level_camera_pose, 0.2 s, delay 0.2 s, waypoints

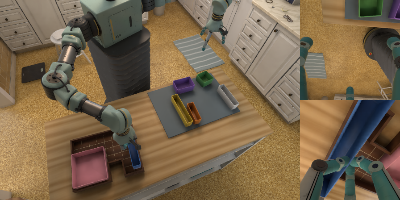R -117 834 312, 0 100 1, -96 1 -28, 0, tips 0 -9 145, 5 3 145, -5 3 145. L 359 721 914, 0 100 0, -57 0 -82, 142, tips 0 82 147, 71 -41 147, -71 -41 147. Base. Camera 945, -1 83 56, 100 1 0
R471708328500600501404501472000t500500500i500500500m500500500 L590680478500600500443500418142t500500500i500500500m500500500 B500500500

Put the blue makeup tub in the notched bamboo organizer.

R471718328500600500404500472044t500530476i465479461m535479461
